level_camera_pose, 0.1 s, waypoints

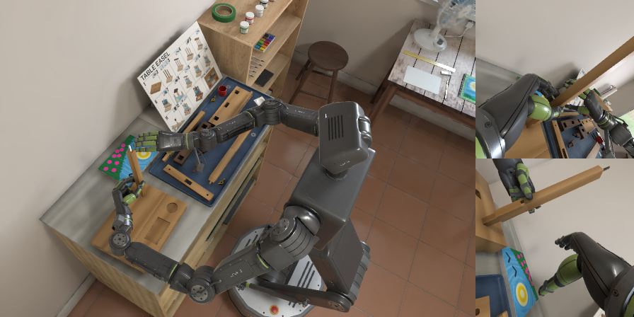R -220 1138 749, -76 61 22, -64 -64 -42, 96, tips 15 -12 123, 21 106 124, 4 106 125, -13 107 122, -28 104 102. L -240 1120 598, 56 8 83, 83 5 -56, 14, tips 16 -32 126, 22 -61 124, 3 -60 123, -9 -40 66, -22 -39 60. Base. Camera 1276, 8 84 54, 100 -10 0
R445784437424561522436436458096t500500500i500500500m500500500r500500500l500500500 L440780400556508583583505444014t500500500i500500500m500500500r500500500l500500500 B500500500

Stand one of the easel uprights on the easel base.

R445785437425561523435436459096 L440782400556508583583505444001t502473491i499512495m501511495
